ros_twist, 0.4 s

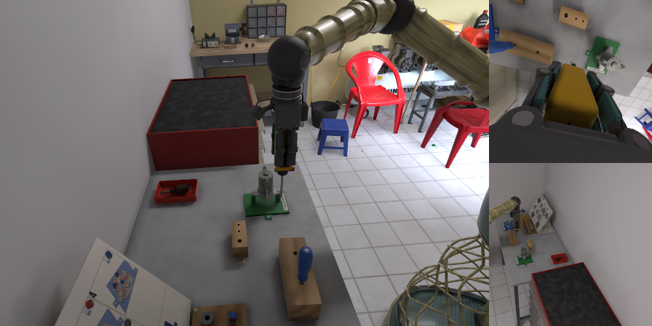R 776 101 306, 0 0 -100, 26 -96 0, 42. Camera 729 698 695, 20 -79 -57, -98 -22 -4

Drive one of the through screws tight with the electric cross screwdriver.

twist: {linear: {x: 0.110, y: -0.239, z: 0.044}, angular: {x: 0.01, y: 0.00, z: 0.00}}
gripper: {position: 0.032}
